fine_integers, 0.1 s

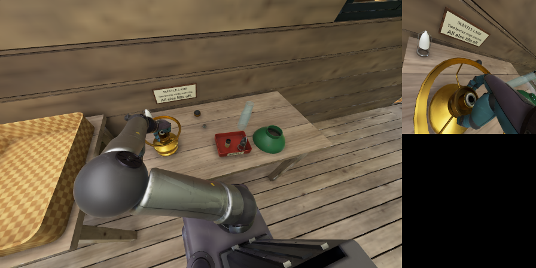R 522 202 131, 0 2 -100, 74 -67 -1, 66, tips 15 5 125, 24 87 125, 6 86 125, -10 43 56, -22 42 51. Base. Head -17 52. Camera 13 135 729, 59 -18 -79, -29 -96 0
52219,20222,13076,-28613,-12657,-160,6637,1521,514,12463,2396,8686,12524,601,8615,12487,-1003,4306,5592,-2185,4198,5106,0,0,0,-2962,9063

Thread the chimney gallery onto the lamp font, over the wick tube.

52104,20237,13088,-30913,-5865,6,5130,1665,5165,11459,2178,6403,12254,615,6245,11926,-1015,4333,5572,-2149,4197,5106,1,0,-1,-2953,9047
